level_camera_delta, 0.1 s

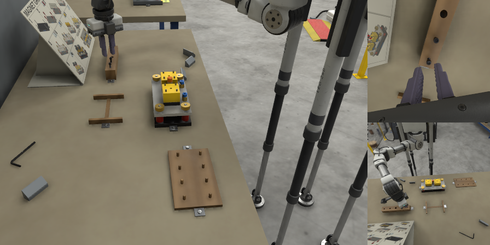R -257 506 1132, 0 100 0, 80 0 60, 20. Base. Camera 608, 1 58 81, 100 -2 0

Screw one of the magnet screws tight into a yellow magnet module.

R500504500500500500500 B500500500
